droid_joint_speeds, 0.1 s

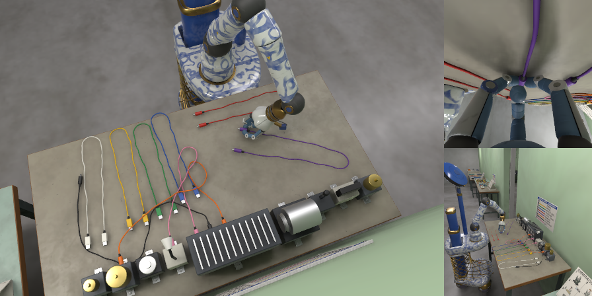R joints -10 22 9 116 -27 70 93, 380 0 14, -26 -48 -84, 56 -78 28, 13, tips 0 -5 144, 10 16 142, 17 -10 96. Torso joints 401. Base. Camera 861 -294 1086, -37 15 -92, 34 94 2

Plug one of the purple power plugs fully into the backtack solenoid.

[-0.08, -0.02, 0.05, -0.31, 0.10, 0.33, -0.06, 1.00, 0.000, 0.000, 0.000, 0.000, 0.000, 0.000, 0.000, 0.000, 0.000, 0.001, 0.000, 0.000, 0.00]
